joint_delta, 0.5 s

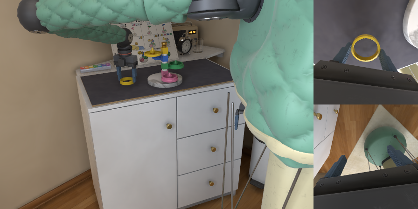R joints 34 42 -79 119 -130 82 -72, 441 -82 656, -14 10 -98, -56 -83 0, 110. L joints 78 65 -99 102 80 -71 7, 726 456 847, 1 0 -100, -53 -85 0, 73. Torso joints 729. Camera -634 472 1329, 90 -11 -42, -13 -99 -3

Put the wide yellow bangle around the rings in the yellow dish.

R500500500500501500500500 L589518523559551411517495
